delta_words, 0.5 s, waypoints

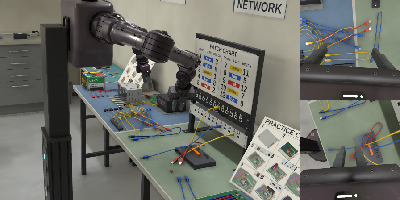R 151 542 1542, -8 88 47, 99 0 17, 23. L 11 547 1950, 24 97 6, 25 0 -97, 110. Base. Camera 805, 1 31 95, 100 -4 0

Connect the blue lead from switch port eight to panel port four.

R left 44 down 46 near 3 ccw 35 L right 0 B500500500
